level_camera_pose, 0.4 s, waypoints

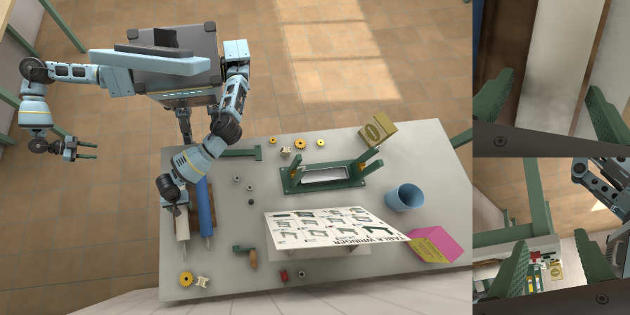R -714 1026 453, 76 64 13, -18 0 98, 49. L -270 1049 179, 4 97 -25, -99 0 -17, 77. Base. Camera 1962, -2 93 38, 100 2 0
R322757363576564513482500598049 L432762295504597475401500483077 B500500500

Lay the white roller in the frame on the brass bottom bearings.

R322756363 L433763295504597475401500483037
